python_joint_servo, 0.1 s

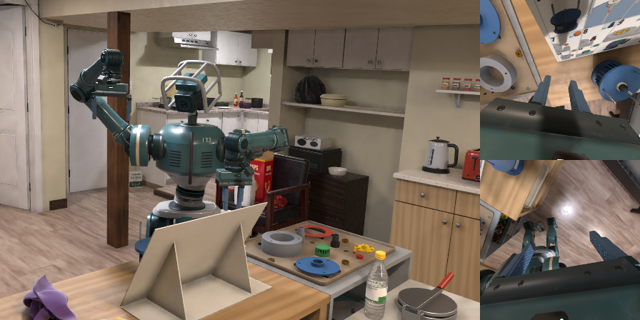R joints -1 134 42 97 -36 112 -144, 296 -291 468, 0 0 -100, 0 -100 0, 110. L joints 109 20 -104 61 -71 92 54, 577 141 222, 0 -1 -100, 26 -97 1, 36. Torso joints 406. Base. Camera 2085 8 652, -98 10 -18, 9 99 5
right.servo_j([-0.019, 2.345, 0.724, 1.686, -0.633, 1.957, -2.517])
right.gripper.move(0.110)
left.servo_j([1.898, 0.347, -1.818, 1.062, -1.232, 1.606, 0.948])
left.gripper.move(0.036)
torso.move(0.406)
base.move(0.000, 0.000, 0.000)

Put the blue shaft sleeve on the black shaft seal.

right.servo_j([-0.020, 2.340, 0.722, 1.685, -0.636, 1.957, -2.520])
left.servo_j([1.897, 0.341, -1.818, 1.056, -1.232, 1.607, 0.947])
base.move(-0.004, 0.013, 0.014)
